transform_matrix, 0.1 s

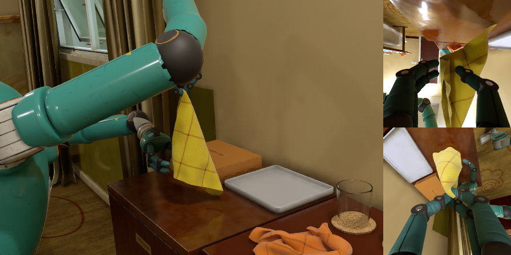R 516 -89 322, 16 26 -95, -92 40 -4, 0, tips 0 0 144, 12 9 145, -12 2 147. L 479 -56 114, 0 -94 -35, 100 0 -1, 31, tips 0 25 145, 12 -23 146, -12 -24 146. Base. Camera -37 -1070 520, 48 84 -26, 85 -51 -7
right matrix: -0.369 -0.915 0.162 0.516 -0.878 0.400 0.263 -0.089 -0.305 -0.045 -0.951 0.322; gripper: 0.000; thumb: 0.000 0.000 0.144; index: 0.012 0.009 0.145; middle: -0.012 0.002 0.147
left matrix: -0.011 1.000 -0.005 0.479 0.346 -0.001 -0.938 -0.056 -0.938 -0.012 -0.346 0.114; gripper: 0.031; thumb: 0.000 0.025 0.145; index: 0.012 -0.023 0.146; middle: -0.012 -0.024 0.146
base: 0.000 0.000 0.000

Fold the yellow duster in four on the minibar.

right matrix: -0.369 -0.915 0.162 0.516 -0.878 0.400 0.262 -0.089 -0.305 -0.045 -0.951 0.322; thumb: 0.000 0.011 0.137; index: 0.012 0.002 0.142; middle: -0.012 -0.010 0.141
left gripper: 0.023; thumb: 0.000 0.020 0.145; index: 0.012 -0.020 0.146; middle: -0.012 -0.020 0.146
